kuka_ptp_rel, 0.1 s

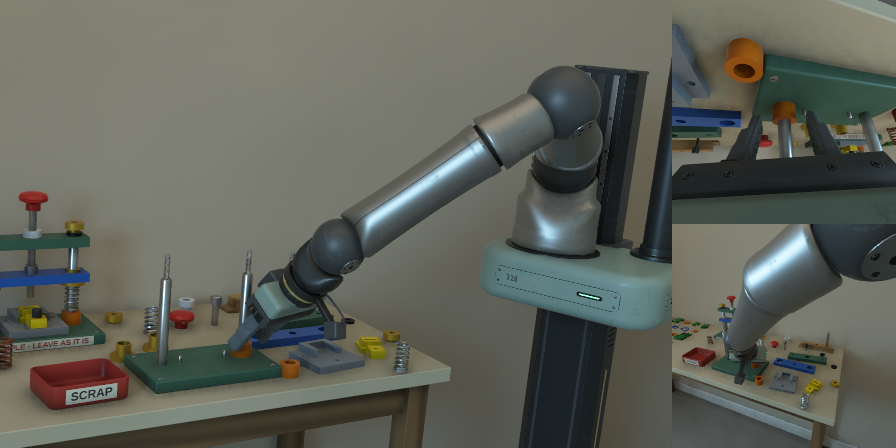R joints -25 69 -49 97 12 25 81, 569 -236 849, 0 -65 -76, 100 0 1, 50. Torso joints 579. Base. Camera 1640 654 1304, -80 -56 -19, -59 80 9

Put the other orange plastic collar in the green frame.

PTP_REL {A1 -0.49, A2 -3.57, A3 0.69, A4 3.08, A5 -1.13, A6 -2.59, A7 -2.94}
